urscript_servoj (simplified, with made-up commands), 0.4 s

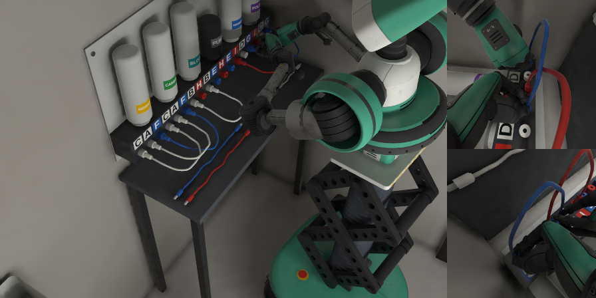R joints 17 19 2 100 33 -59 -119, 605 -309 131, 87 -37 -32, 18 85 -49, 0, tips 16 34 126, 24 50 126, 6 48 123, -10 41 63, -21 40 57. L joints 61 3 -83 75 -19 -43 34, 587 -175 134, 82 8 -57, -34 86 -37, 0, tips 16 -39 125, 25 -55 127, 6 -50 124, -10 -41 64, -21 -40 57. Torso joints 294. Base. Camera -393 1025 1241, 48 -48 -73, -73 -68 -3
right: servoj([0.2941, 0.3315, 0.0383, 1.7501, 0.5764, -1.0250, -2.0726])
right: rq_move(255)
right: set_thumb([0.016, 0.034, 0.126])
right: set_index([0.024, 0.050, 0.126])
right: set_middle([0.006, 0.048, 0.123])
right: set_ring([-0.010, 0.041, 0.063])
right: set_little([-0.021, 0.040, 0.057])
left: servoj([1.0593, 0.0572, -1.4540, 1.3038, -0.3257, -0.7484, 0.5855])
left: rq_move(255)
left: set_thumb([0.016, -0.039, 0.125])
left: set_index([0.025, -0.055, 0.127])
left: set_middle([0.006, -0.050, 0.124])
left: set_ring([-0.010, -0.041, 0.064])
left: set_little([-0.021, -0.040, 0.057])
set_torso([0.294])
set_base([0.000, 0.000, 0.0000])

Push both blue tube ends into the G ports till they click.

right: servoj([0.3095, 0.3371, 0.0311, 1.7227, 0.5921, -0.9989, -2.0917])
right: set_thumb([0.016, 0.048, 0.122])
right: set_index([0.022, 0.046, 0.124])
right: set_middle([0.006, 0.048, 0.124])
right: set_ring([-0.010, 0.041, 0.064])
right: set_little([-0.021, 0.040, 0.056])
left: servoj([1.0569, 0.0478, -1.4473, 1.2723, -0.3412, -0.7492, 0.5885])
left: set_thumb([0.016, -0.049, 0.122])
left: set_index([0.022, -0.046, 0.124])
set_base([0.001, 0.000, 0.0027])
